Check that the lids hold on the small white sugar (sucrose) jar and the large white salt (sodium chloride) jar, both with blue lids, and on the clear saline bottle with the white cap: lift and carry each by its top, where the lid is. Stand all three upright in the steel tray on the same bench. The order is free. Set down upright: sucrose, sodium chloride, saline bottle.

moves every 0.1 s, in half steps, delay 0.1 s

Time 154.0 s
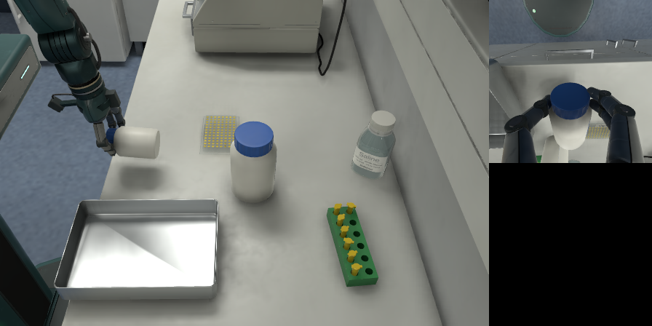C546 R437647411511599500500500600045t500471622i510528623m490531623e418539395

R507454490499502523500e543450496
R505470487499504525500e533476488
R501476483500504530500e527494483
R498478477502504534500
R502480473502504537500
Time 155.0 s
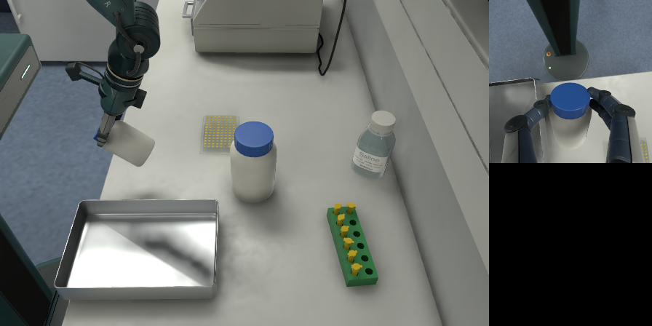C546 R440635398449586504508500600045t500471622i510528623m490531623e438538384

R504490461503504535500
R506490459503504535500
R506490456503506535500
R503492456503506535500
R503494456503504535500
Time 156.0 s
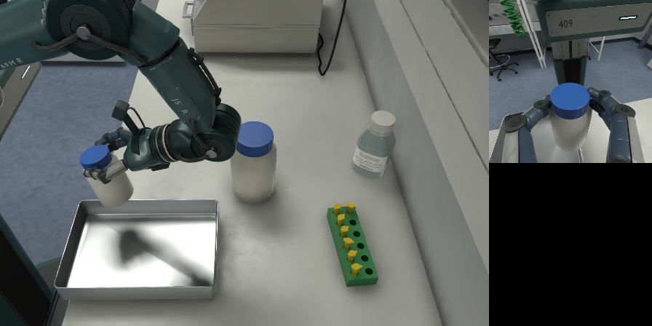C546 R442632374408535516518500598045t500471622i510528623m490531623e461565367

R500502456505504531500
R501502466503502524500
R499500479502502517500
R498498489
R497498497
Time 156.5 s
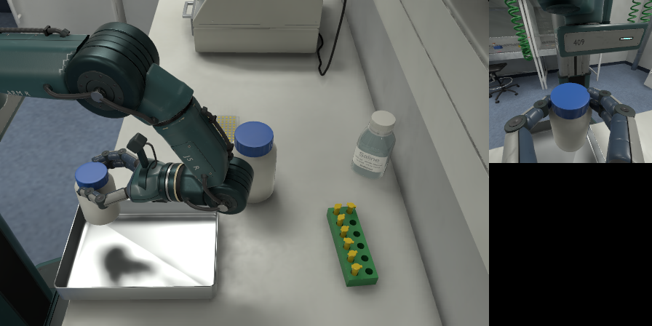C546 R443632366403515520520500598045t500471622i510528623m490531623e463577361

hold
hold
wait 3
R497500503
hold
hold
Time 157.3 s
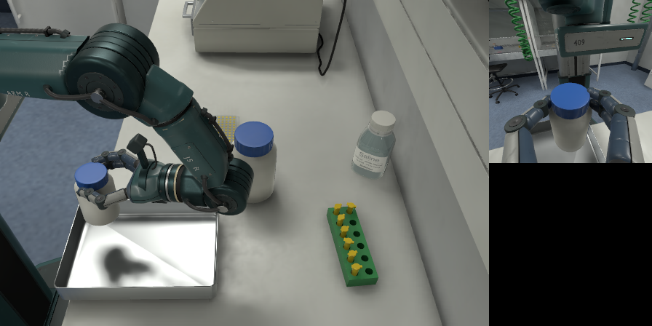C546 R443632367403515520520500598045t500471622i510528623m490531623e463577362

R497500500
R496514501
R493530504500500497500
R493544507
R494554505500500497500
R496550504
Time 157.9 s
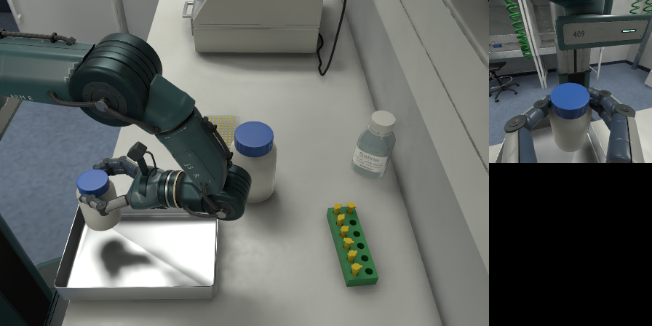C546 R442640368403516520520500598045t500471622i510528623m490531623e464585362

R496542501
R496532501
R497524500t500519495i500485497m500482496
R499514499t500507499i500495499m500494499
R499508501t500499500i500501500m500501500
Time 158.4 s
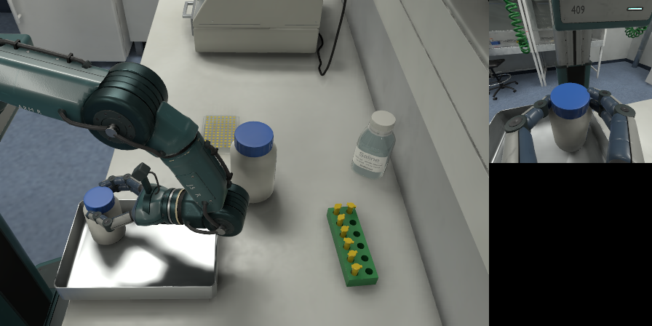C546 R441649368403516520520500598045t500470622i510528623m490532623e463593363

Rt500498500i500503500m500502500
Rt500498500i500504500m500503500
R500502500499500499500t500498500i500505500m500503500
Rt500493500i500508500m500507500
Rt500493500i500507500m500505500
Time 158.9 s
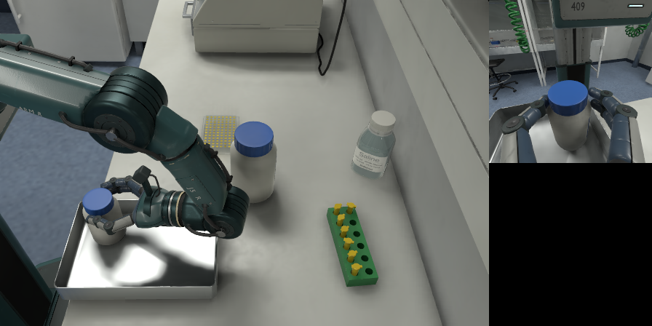C546 R442650368403517520520500598054t500465622i510532623m490535623e463593363

Rt500493500m500502500
R497494500t500499500i500502500m500499500
R499478501t500502500
R500460503t500498500i500505500m500504500
R508440503500500494500t500488500i500514500m500513500
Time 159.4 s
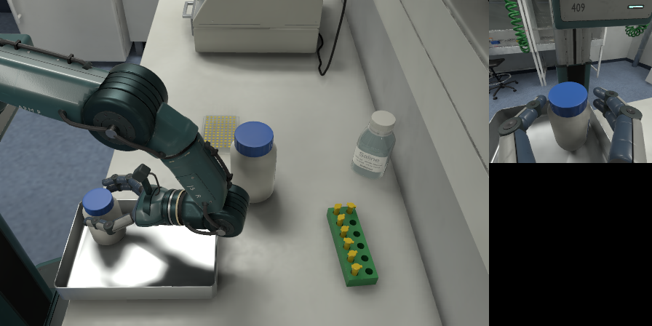C546 R442646368404517520520500598064t500460622i510538623m490539623e464588363

R517428506498500489500
R522436509496500487500i500510500
R526450514498500486500
R535448517496500481500
R543440520495500474500e484440515
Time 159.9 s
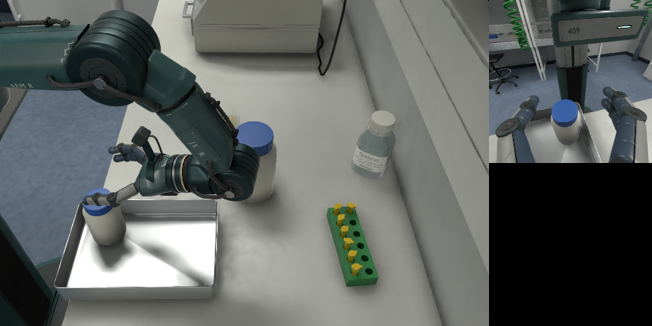C546 R448631371406529519520500598088t500448622i510551623m490551623e463569366

R553436524493500469500
R557434526493500466500
R559438527494500464500
R559444527494502464500
R560452529493502466500
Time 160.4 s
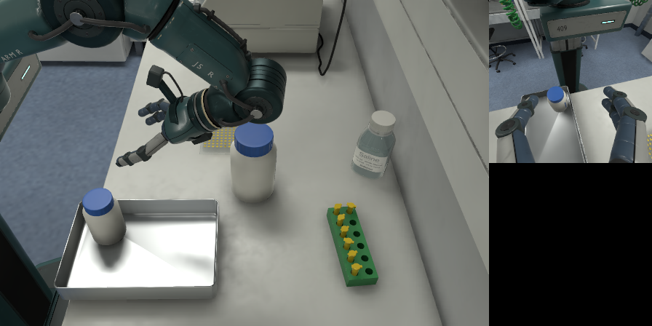C546 R464615377420558516520500598089t500448622i510551623m490551623e458554372

R559458527493500466500
R559468527494500464500
R559478527494500464500
R559488527493500463500
R557496529491500464500
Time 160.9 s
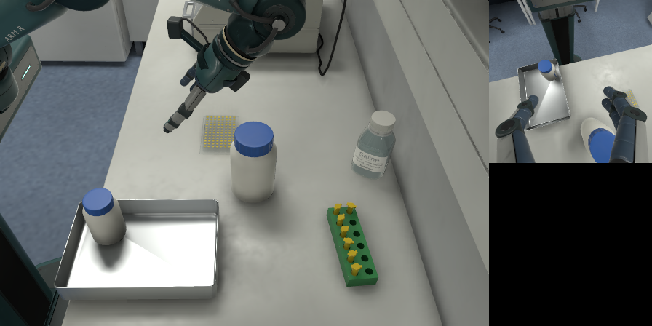C546 R482606385445582511520500598089t500448622i510551623m490551623e456549378

R550506527494500467500
R546514523494500470500
R538516517495500474500
R531518515496500479500
R532526517497500476500
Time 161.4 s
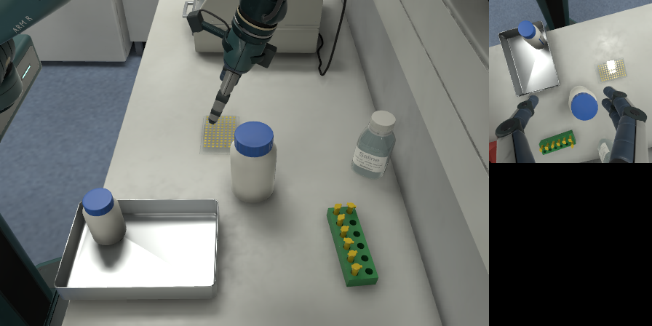C546 R496609392469595506520500598089t500448622i510551623m490551623e456548383

R538536520495500472500
R538548520494500470500
R533554518494500470500
R521548511495500474500e493510501
R507538504498500483500
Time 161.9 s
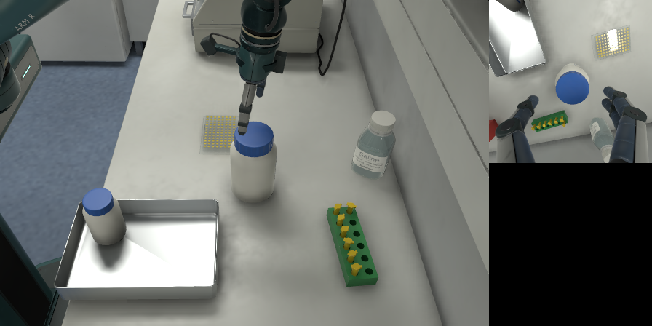C546 R507622397494600501520501598089t500448622i510551623m490551623e455549385

R499522499
R499506499500500497500
hold
hold
hold
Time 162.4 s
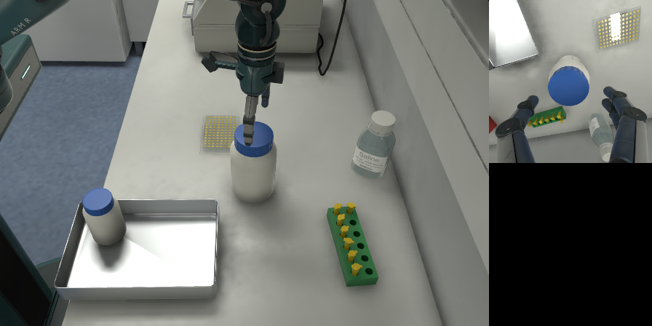C546 R507626397500600500520500598089t500448622i510551623m490551623e454550385

hold
R496498496
hold
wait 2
R497512497t500503500i500498500m500498500
R497526497t500509501i500494501m500494501
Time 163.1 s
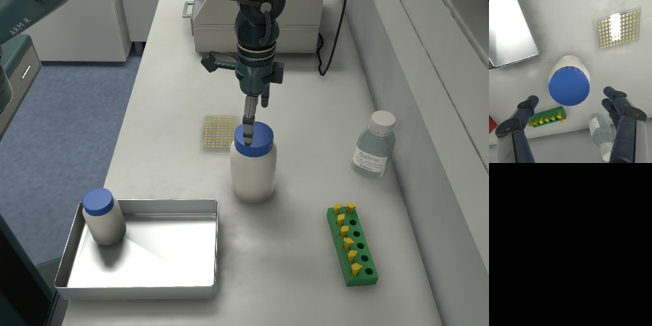C546 R507626397500600500520500598089t500448622i510551623m490551623e454550385

R496534496t500505500i500495500m500495500
R496538496t500506501i500495501m500495501
R497532497t500499500i500498500m500499500
R499526499t500500499i500497500m500497500
R499514499t500501499
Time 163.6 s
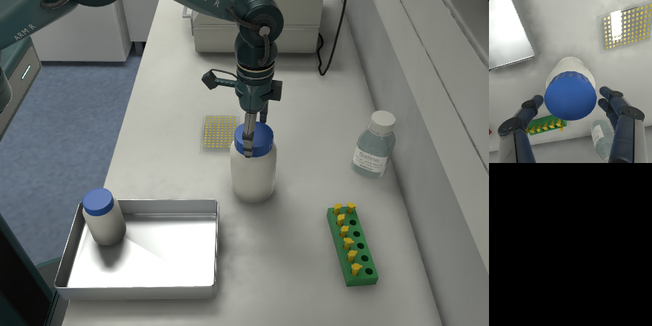C546 R507636396500600500520500598077t500454623i510546624m490546624e456554385

Rt500503500i500498500
Rt500514500i500489500m500489500
Rt500502500i500498500m500499500
Rt500509500i500493500m500493500
Rt500517498i500487499m500487499
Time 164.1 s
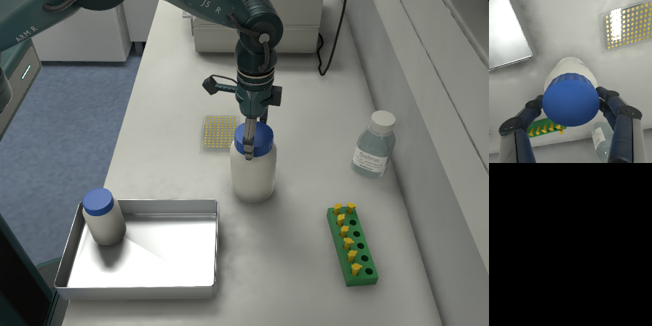C546 R507637396500600500520500598067t500459623i510540624m490541624e457554385

Rt500525496i500481498m500481498
R497496500
R497488500t500527494i500479497m500479497
R497476500t500527494i500478497m500478497
R496460498
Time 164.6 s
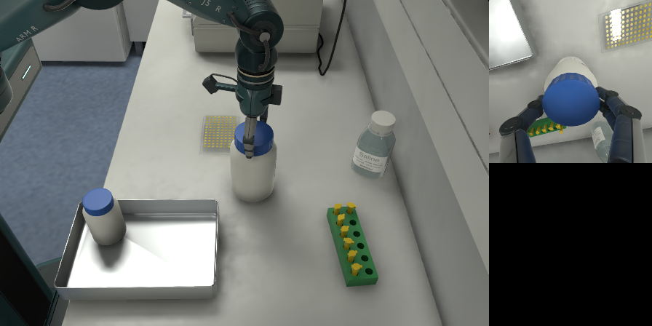C546 R507635396500600500520500598063t500462622i510539623m490539623e456553385

R496444498
R497446497
R499456499
R497474500
hold
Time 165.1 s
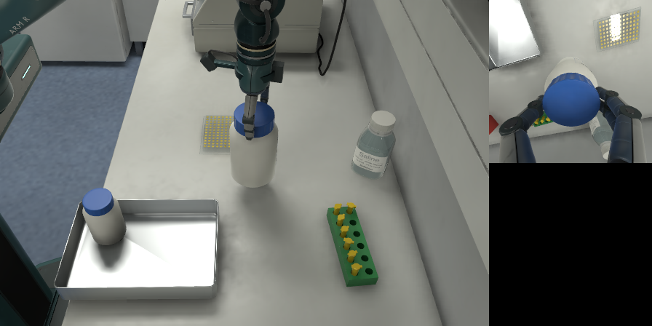C546 R507624396500600500520500598063t500462622i510539623m490539623e453548385

hold
R499496499
hold
R494494497
R484486485
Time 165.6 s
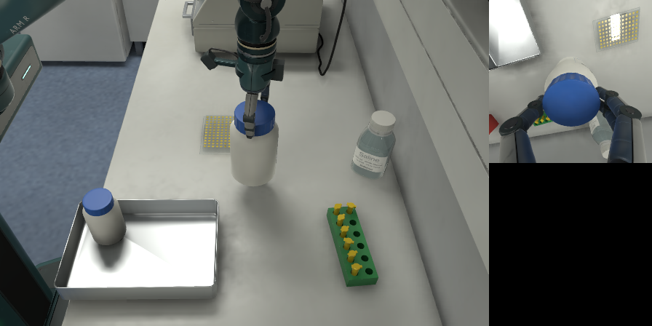C546 R507624396500600500520500598063t500462622i510539623m490539623e453548385

R471478472
R459474451
R454472436
R460478439
R469484447
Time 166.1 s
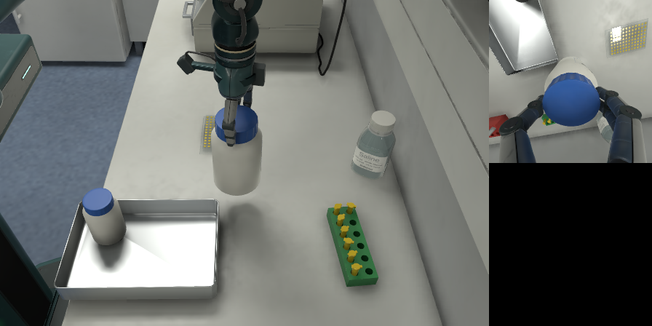C546 R498619384500600500520500598063t500462622i510539623m490539623e444541376

R468488445
R458488435
R443488425
R429490421
R419496428
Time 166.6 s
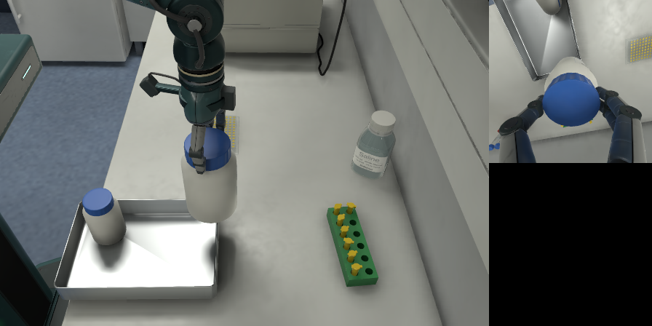C546 R482617363500600500520500598063t500462622i510539623m490539623e432535365

R413500436
R410504447
R414506457
R429506471
R444510481
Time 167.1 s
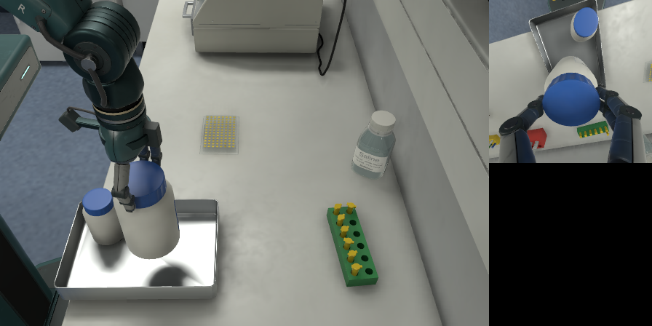C546 R461620351500600500520500598063t500462622i510539623m490539623e415529358

R454528486
R462546489
R476554492e515518486
R490550498
R496538501
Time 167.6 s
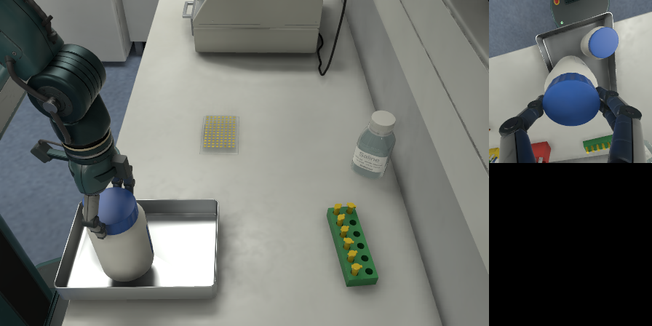C546 R454633348500600500520500598063t500462622i510539623m490539623e417532355

R497526503t500520497i500483498m500483498
R497514503t500507500i500494500m500494500
Rt500499500i500501500m500501500
R499500501t500498500i500502500m500502500
Rt500498500i500504500m500504500
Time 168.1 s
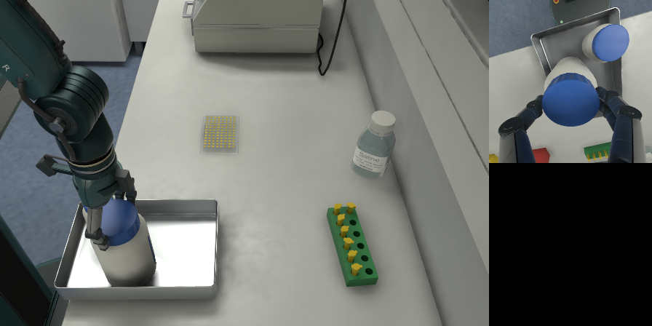C546 R454636349500600500520500598067t500459622i510540623m490540623e419534354

Rt500497500i500504500m500504500
Rt500494500i500505500m500505500
Rt500495500i500503500m500503500
Rt500497500
hold
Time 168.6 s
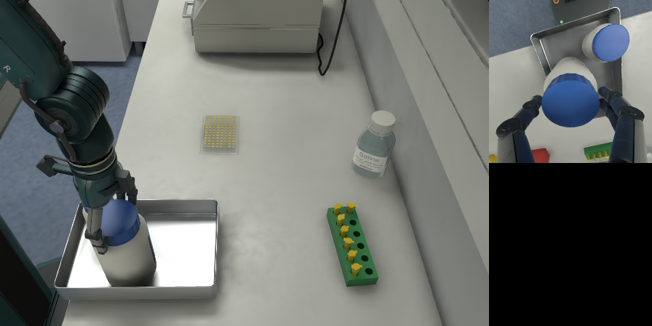C546 R454636349500600500520500598077t500453622i510545624m490545623e419534354

hold
R500498503
hold
R500500503
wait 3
R499480501t500498500i500503500m500503500
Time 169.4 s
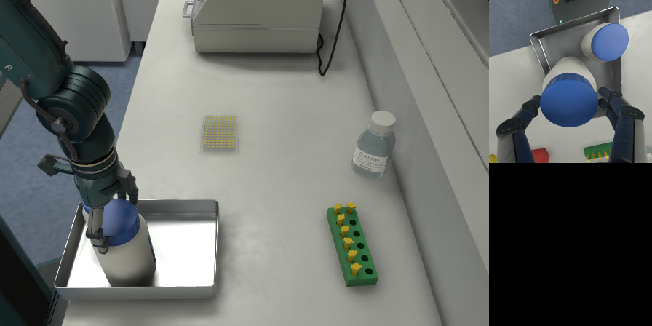C546 R454636349500600500520500598077t500453622i510545624m490545624e420534355

R504458504500500497500t500506500i500497500m500497500
R521442511499500493500m500496500
R540436517498498489500m500496500
R566448526498494483500i500496500m500496500
R587466534495494477500i500498500m500498500
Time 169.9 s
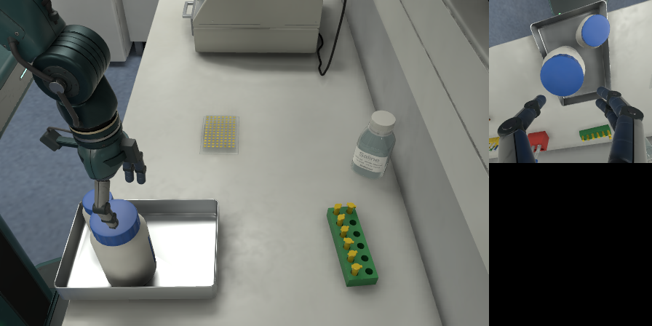C546 R463622353509600499518500598069t500459622i510542623m490542624e414529358

R595478537495494474500t500509500i500492500m500492500
R596482541497492473500t500499500i500499500m500499500
R595484543497492473500t500508500i500492500m500492500
R592484546495494472500t500496500i500502500m500502500
R590486547497494470500
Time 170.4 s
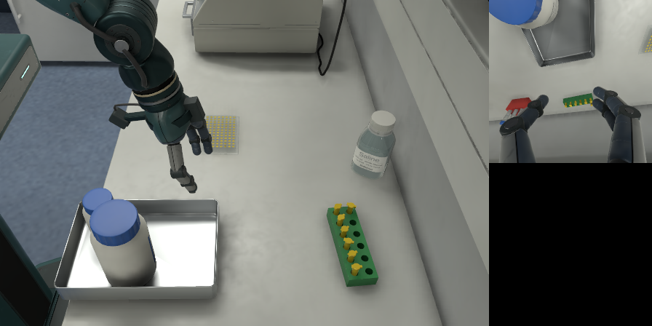C546 R490617364533594496512500599057t500464622i510536624m490536624e424531364

R590486550498492472500
R589488551498492472500
R587492552497492470500e539526527
R586494557498494472500
R583494559500494470500
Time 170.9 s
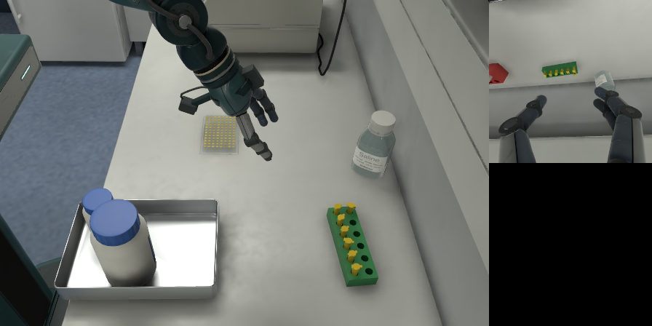C546 R519614380558581497505500600065t500459622i510539624m490539624e436538372

R583496562500492470500
R577500562499492473500
R566502556499494476500
R554502546501496477500
R545502540501496480500
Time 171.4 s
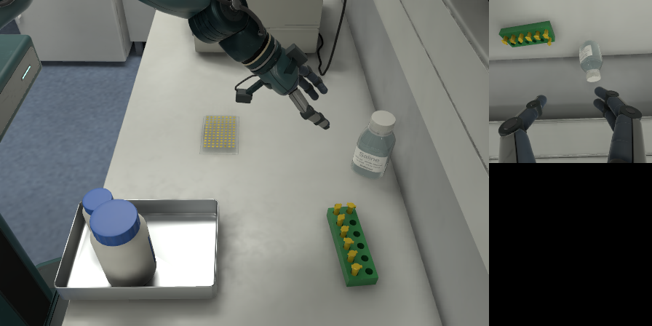C546 R537615394574567501499500600065t500459622i510539624m490539624e445550379

R543506540501496483500
R552516547501494480500
R566526556501492475500
R566542550501494475500
R557554537501496477500
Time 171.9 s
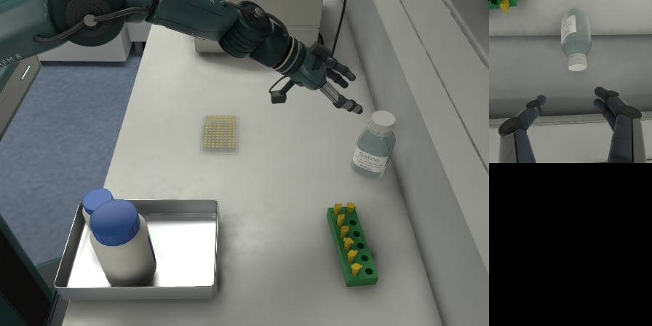C546 R553621408585552505494500600065t500459622i510539624m490539624e453573386

R537550522502496482500
R520538506502496487500
R506520497
hold
hold
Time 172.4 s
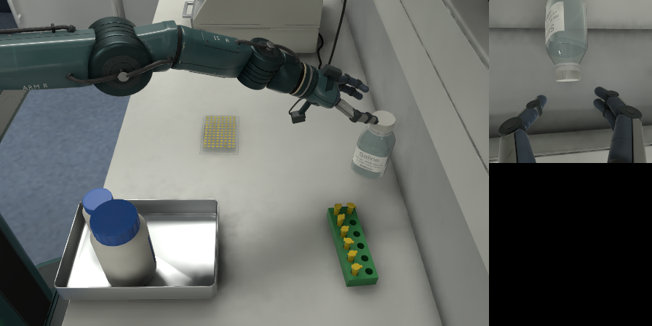C546 R559629411590544508491500600065t500459622i510539624m490539624e456589388

R499498499
hold
R500500500
R511502498
R523506495t500503500i500497500m500498500
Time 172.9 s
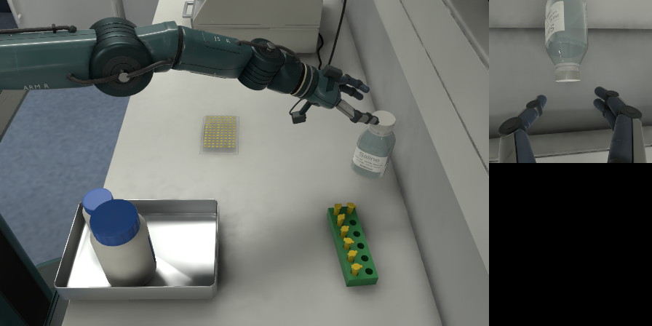C546 R561630411590544508492500600065t500459622i510539624m490539624e457590388

R524518497t500506500m500497500
R524528499t500504500
R524530499t500503500i500496500m500496500
R523530501t500505499i500494499m500494499
R517526501t500503500i500497500m500497500
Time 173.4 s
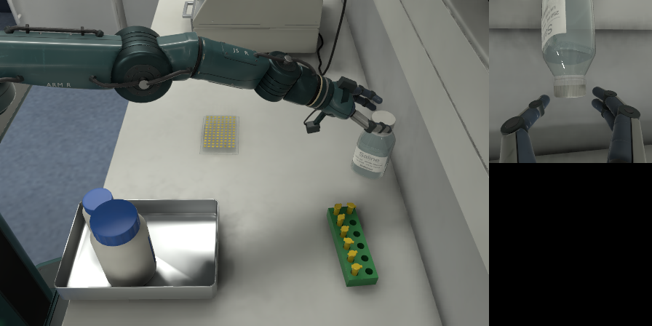C546 R569637411590544508491500600056t500465622i510535623m490535623e464596392

R511520500t500506500i500496500m500496500
R506510497t500515498i500489499m500489499
Rt500504500i500496500m500496500
Rt500497500i500501500m500501500
R496496498t500498500i500501500m500497500
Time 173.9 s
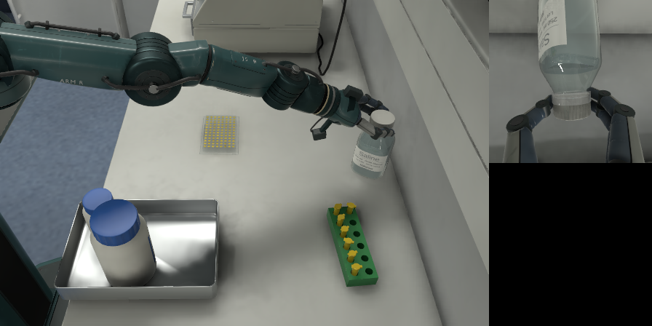C546 R571640411590544508491500600042t500472622i510529623m490528623e466599394

Rm500495500
Rt500500501m500495500
Rt500499500m500495500
Rm500495500
Rt500506499i500496500m500497499
Rt500516496i500489498m500490497
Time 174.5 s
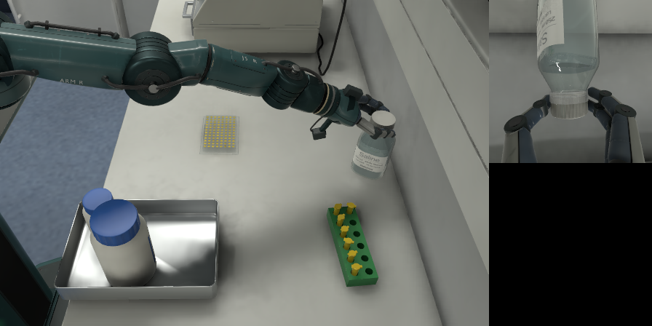C546 R571640411590544508491500600041t500470622i510529623m490523623e466599395

Rt500525493i500482496m500484495
Rt500524492i500482495m500480493
R493488498t500524492i500481495m500478493
R490476498
R486458497
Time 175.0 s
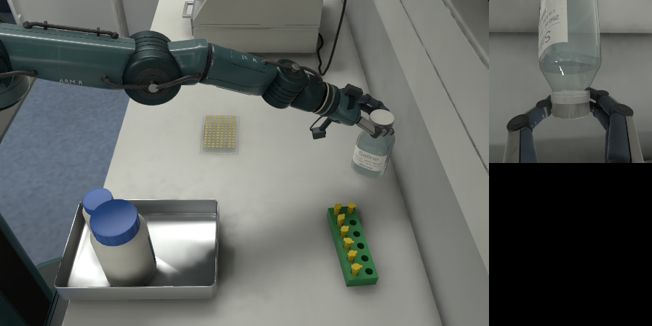C546 R570637411590544507492500600034t500475622i510525623m490522623e465597394

R483448497t500524491
R482448498
R484458498
R490476498
hold
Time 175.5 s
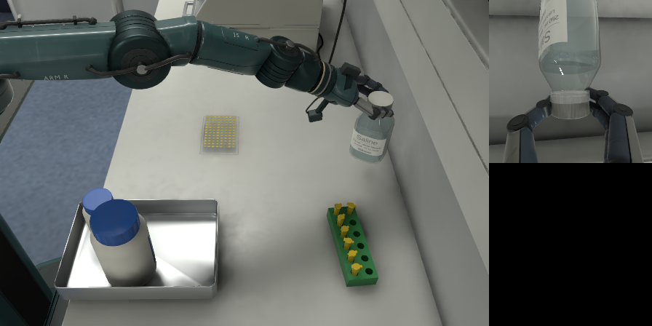C546 R567628411590544508492500600034t500475621i510525623m490522623e463587391

hold
hold
hold
hold
R496496496
R495496494
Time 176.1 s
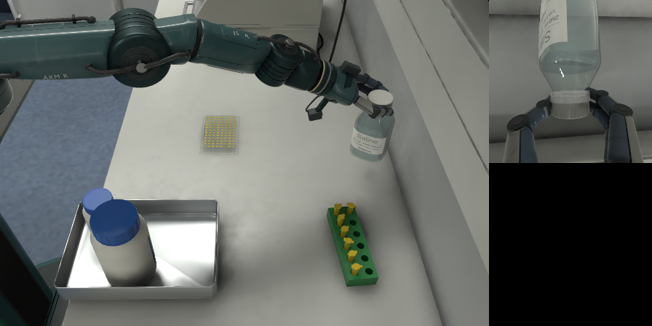C546 R567628411590544508492500600034t500475621i510525623m490522623e463587391

hold
hold
hold
R479490489500506500500
R460484480500514500500
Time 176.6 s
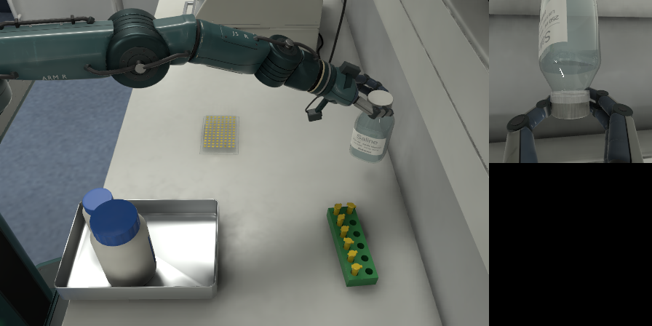C546 R565627409590544504495500600034t500475621i510525623m490521623e461587390

R440478468500524500500
R429476465500532500500
R429478465500536500500
R433482467500538500500
R439486470500538500500
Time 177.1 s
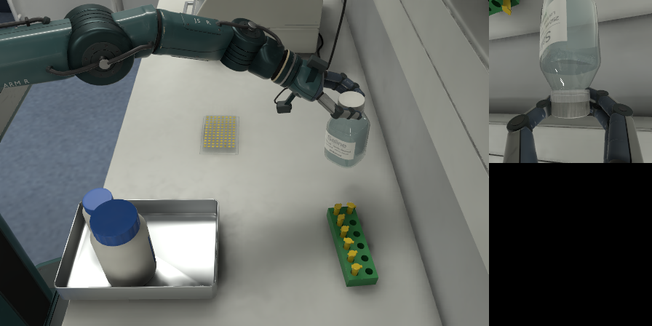C546 R548622401588543480522500597034t500475621i510525623m490521623e448584388

R440486471500538500500
R439486470500540500500
R437486468500540500500
R436488467500538500500e481496512
R435488465500538500500e481500509
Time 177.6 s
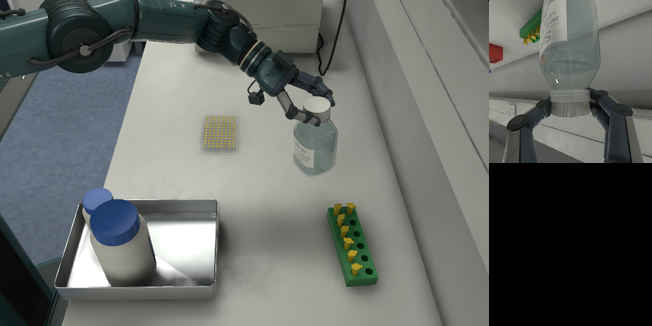C546 R530618391573543448558500581034t500475621i510525623m490521623e440581391

R430488464500540500500
R429488462500540500500
R425490461500540500500
R422490458500540503500
R418490453500540503500
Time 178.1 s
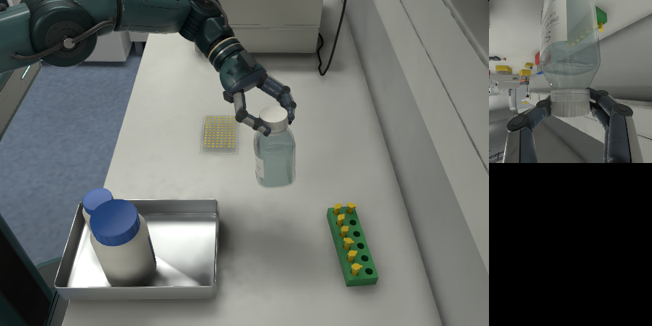C546 R512616382552544427581500558034t500475621i510525623m490521623e435579392

R414492452500540500500
R411494452500538500500e472498491
R412494453500536500500e469492488
R426496459500530500500e475480488
R442500467499522501500e483476491
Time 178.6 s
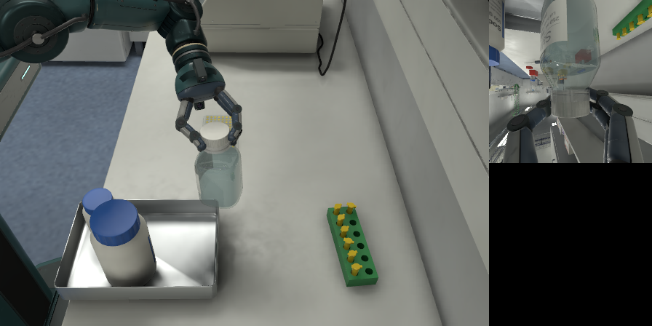C546 R489615370526544414596499529034t500475621i510525623m490521623e426575389

R447514470499522501500e495482494
R450532473500524500500e503486494
R463560478500524500500e520512498
R476582486500524500500
R489580494500518500500
